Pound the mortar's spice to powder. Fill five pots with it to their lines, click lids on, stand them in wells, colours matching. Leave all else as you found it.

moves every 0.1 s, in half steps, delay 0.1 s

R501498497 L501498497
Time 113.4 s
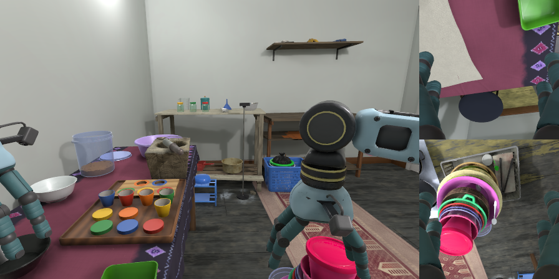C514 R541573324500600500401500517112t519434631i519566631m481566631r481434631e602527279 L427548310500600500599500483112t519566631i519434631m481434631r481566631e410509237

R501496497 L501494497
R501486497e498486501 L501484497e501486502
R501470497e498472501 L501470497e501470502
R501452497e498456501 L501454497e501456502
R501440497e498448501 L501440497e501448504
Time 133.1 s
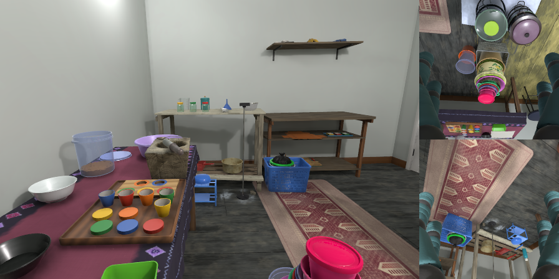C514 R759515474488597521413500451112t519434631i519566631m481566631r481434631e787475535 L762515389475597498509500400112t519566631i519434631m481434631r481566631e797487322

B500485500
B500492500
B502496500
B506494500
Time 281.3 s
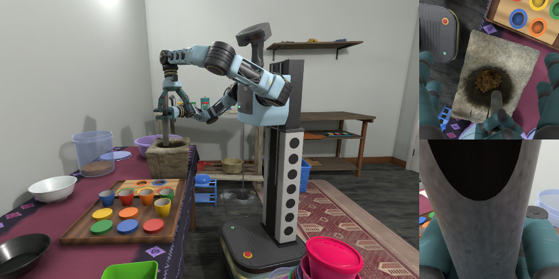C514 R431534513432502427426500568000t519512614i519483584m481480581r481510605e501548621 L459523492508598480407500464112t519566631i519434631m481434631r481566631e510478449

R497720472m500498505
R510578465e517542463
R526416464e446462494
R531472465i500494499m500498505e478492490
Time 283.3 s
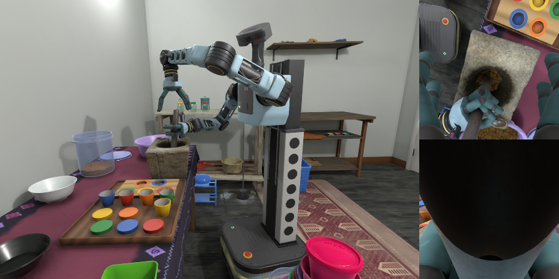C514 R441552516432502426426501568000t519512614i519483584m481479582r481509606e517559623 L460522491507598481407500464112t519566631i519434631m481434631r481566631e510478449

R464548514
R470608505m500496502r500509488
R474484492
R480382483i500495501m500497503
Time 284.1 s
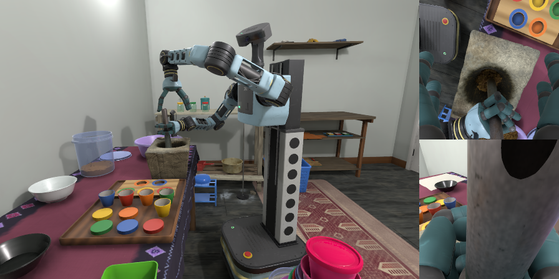C514 R431555513432503426426501568000t519512614i519483584m481479581r481509606e511560617 L460522492507598480407500464112t519566631i519434631m481434631r481566631e510478449

R507488458i500494499r500509488e478504471
R516594459m500499506e532548450
R524510465i500494500e498514473
R535394472i500494499e451466497
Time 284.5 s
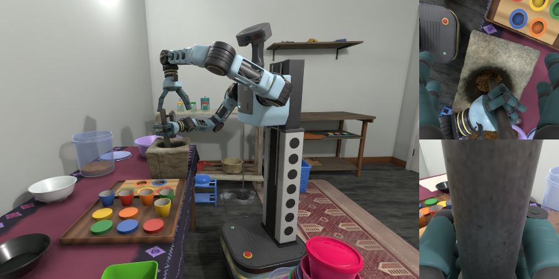C514 R432555507432504427427500568000t519512614i519483584m481480581r481510605e510562612 L460522492507598480407500464112t519566631i519434631m481434631r481566631e510478449

R539488477m500499506r500509488e503506491
R544598481e562546476
R544514494i500495500m500498505e518512503
R546394506i500495501m500498505e461460527
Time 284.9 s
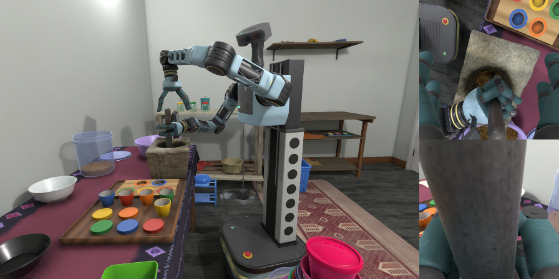C514 R438555504432504427427500568000t519512614i519483584m481480581r481511604e513564610 L460522492507598480407500464112t519566631i519434631m481434631r481566631e510478449

R540488514i500494499r500508488e514496525
R542598518i500494500m500497504e575530510
R532512528i500495501m500497503e519492534
R526392536i500496501m500496503e454440553
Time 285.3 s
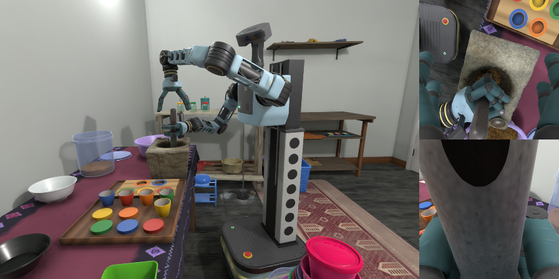C514 R443555507432503427427500568000t519512614i519483584m481480581r481511604e517564614 L460522492507598480407500464112t519566631i519434631m481434631r481566631e510478449

R515480539m500496502e501474544
R512606538e566518516
R501534535m500495501e517486532
R493390532e432422551
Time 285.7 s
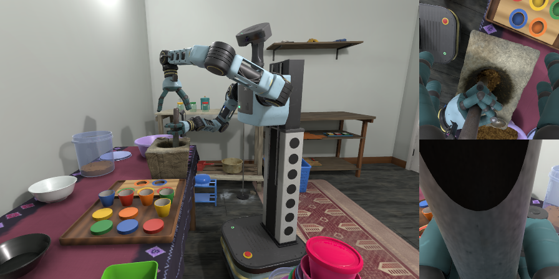C514 R444555513432502426426500568000t519512614i519483584m481479582r481510606e520563619 L460522492507598481407500464112t519566631i519434631m481434631r481566631e510478449

R479458534m500495501r500509488e459450543
R476600531r500509488e535516499
R475578521m500496502e515508501
R475406508e426430526
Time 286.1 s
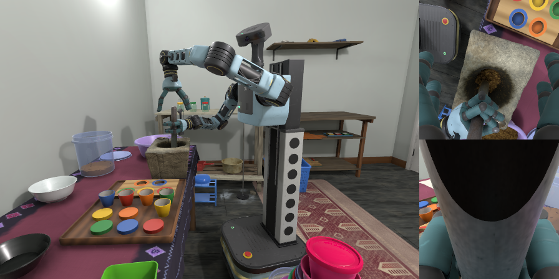C514 R440555517432501426426501568000t519512614i519483584m481479582r481509607e519560622 L460522492507598480407500464112t519566631i519434631m481434631r481566631e510478449

R480328504507500496500m500497503r500509488e385388541
R490344503e404398535
Rr500509488e449438518
R510468499m500498504
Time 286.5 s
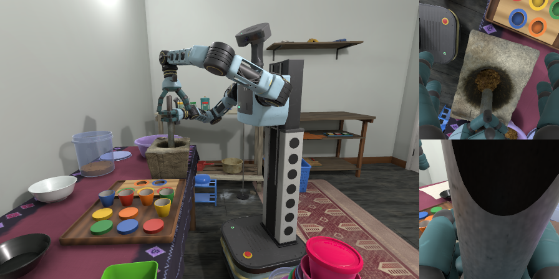C514 R437534518432503426426500568000t519512614i519483584m481479581r481509606e506548627 L459523492508598480407500464112t519566631i519434631m481434631r481566631e510478449

Rm500498505
hold
R499524498m500499506
R482644497
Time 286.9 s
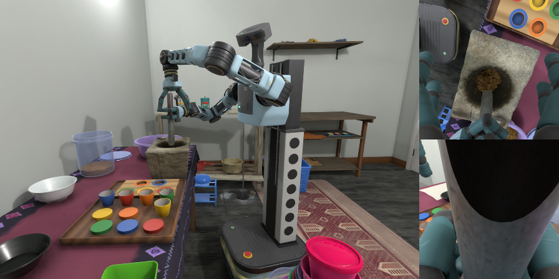C514 R437534518432503426426500568000t519512614i519483584m481479581r481509606e505548627 L459523492508598480407500464112t519566631i519434631m481434631r481566631e510478449

R475722493
R476594485m500499506e511536469
R488402475e426446499
R491414471i500494499
